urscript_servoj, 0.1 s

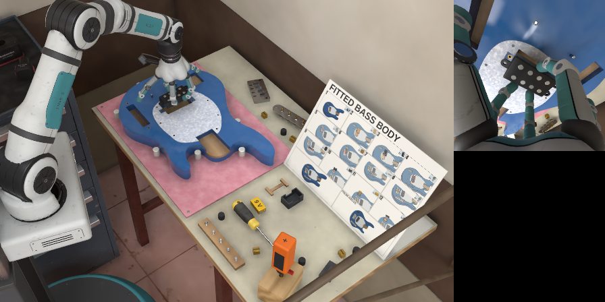R joints -40 39 91 0 50 42, 510 384 91, 0 0 -100, 100 -3 0, 158, tips 0 -115 130, 33 -12 148, 69 95 130, -17 25 147, -29 -9 147. Torso joints 665. Base. Camera 231 -989 1354, 21 64 -74, 94 -33 -2
servoj([-0.7048, 0.6824, 1.5851, 0.0020, 0.8687, 0.7377])
rq_move(0)
set_thumb([0.000, -0.115, 0.130])
set_index([0.033, -0.012, 0.148])
set_middle([0.069, 0.095, 0.130])
set_ring([-0.017, 0.025, 0.147])
set_little([-0.029, -0.009, 0.147])
set_torso([0.665])
set_base([0.000, 0.000, 0.0000])

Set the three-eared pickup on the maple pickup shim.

servoj([-0.6957, 0.7093, 1.5748, 0.0218, 0.8625, 0.7419])
rq_move(22)
set_index([0.023, -0.008, 0.145])
set_middle([0.069, 0.095, 0.129])
set_ring([-0.012, 0.019, 0.144])
set_little([-0.022, -0.007, 0.145])
